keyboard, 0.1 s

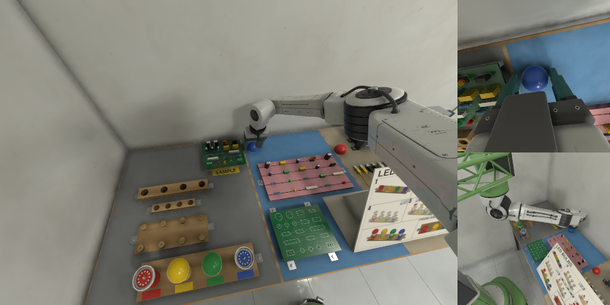R 117 597 541, -2 99 13, 99 0 17, 65. Base. Camera 617, 0 77 64, 100 0 0

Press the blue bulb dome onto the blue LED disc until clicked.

> x25
